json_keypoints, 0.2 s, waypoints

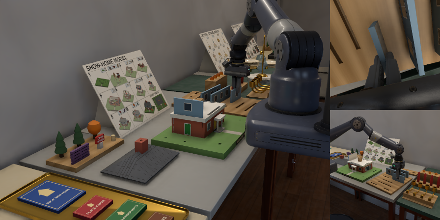R 390 -539 66, 0 -1 -100, 99 -11 0, 7. Base. Camera -77 1117 509, 44 -85 -30, -89 -45 -1
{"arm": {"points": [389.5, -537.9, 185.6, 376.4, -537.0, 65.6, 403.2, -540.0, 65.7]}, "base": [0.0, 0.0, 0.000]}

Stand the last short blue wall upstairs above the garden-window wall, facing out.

{"arm": {"points": [389.1, -537.2, 196.6, 379.5, -536.6, 76.6, 399.4, -538.8, 76.7]}, "base": [0.0, 0.2, 0.000]}
